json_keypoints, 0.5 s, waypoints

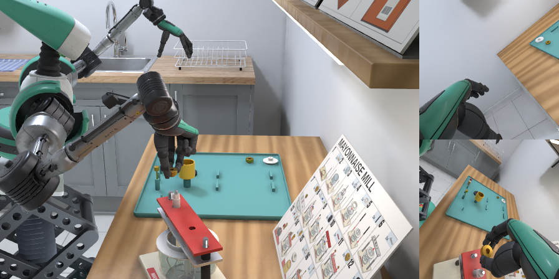R 305 -530 224, 0 1 -100, 57 82 1, 18, tips 15 30 124, 24 62 125, 6 64 126, -10 43 56, -22 42 51. L 529 395 294, 0 1 -100, -94 34 1, 96, tips 15 12 123, 21 -106 124, 4 -106 125, -13 -107 122, -28 -104 102. Base. Camera 107 -1458 640, 28 90 -35, 96 -29 0
{"right": {"points": [304.9, -532.1, 343.8, 293.7, -546.0, 223.6, 315.4, -514.8, 224.0], "thumb": [15.4, 29.8, 124.1], "index": [23.6, 62.0, 125.1], "middle": [6.0, 63.5, 125.7], "ring": [-10.0, 43.0, 55.6], "little": [-21.9, 42.0, 51.0]}, "left": {"points": [529.3, 393.9, 413.6, 474.4, 414.5, 293.9, 583.4, 374.9, 293.3], "thumb": [15.1, 12.0, 123.1], "index": [21.1, -105.7, 124.2], "middle": [4.0, -106.2, 125.3], "ring": [-12.5, -106.9, 121.5], "little": [-28.1, -104.4, 102.2]}, "base": [0.0, 0.0, 0.000]}

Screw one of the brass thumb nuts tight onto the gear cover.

{"right": {"points": [302.5, -532.0, 316.4, 295.1, -540.0, 196.4, 308.8, -520.8, 196.5], "thumb": [16.2, 46.2, 119.4], "index": [22.4, 54.8, 123.0], "middle": [6.2, 54.4, 122.2], "ring": [-10.2, 43.3, 55.4], "little": [-21.5, 42.0, 51.0]}, "left": {"points": [529.4, 394.2, 413.3, 474.5, 414.8, 293.7, 583.5, 375.2, 293.0]}, "base": [-0.1, -0.2, 0.000]}
